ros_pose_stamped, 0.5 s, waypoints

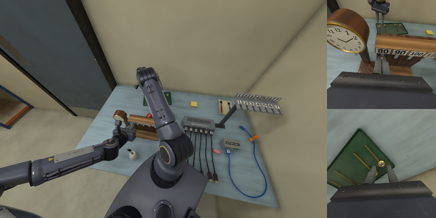R 565 -529 44, 1 -7 -100, 100 5 1, 31. L 364 -196 140, 37 -72 -58, -89 -46 0, 2. Base. Head -53 53. Camera 18 -59 740, 37 -48 -80, -79 -61 0
right_pose: {position: {x: 0.5651, y: -0.5289, z: 0.0440}, orientation: {x: 0.689, y: 0.724, z: -0.022, w: 0.029}}
right_gripper: {position: 0.0313}
left_pose: {position: {x: 0.3645, y: -0.1956, z: 0.1400}, orientation: {x: 0.759, y: -0.463, z: 0.391, w: 0.237}}
left_gripper: {position: 0.0017}
base: {forward: 0.0000, left: 0.0000, turn_left: 0.000}
head: {pan: -0.917, tilt: 0.924}

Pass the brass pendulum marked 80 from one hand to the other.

right_pose: {position: {x: 0.5657, y: -0.5301, z: 0.0427}, orientation: {x: 0.689, y: 0.724, z: -0.021, w: 0.028}}
left_pose: {position: {x: 0.3635, y: -0.1915, z: 0.1468}, orientation: {x: 0.760, y: -0.463, z: 0.390, w: 0.236}}
left_gripper: {position: 0.0000}
base: {forward: 0.0002, left: -0.0005, turn_left: -0.001}
head: {pan: -0.915, tilt: 0.923}
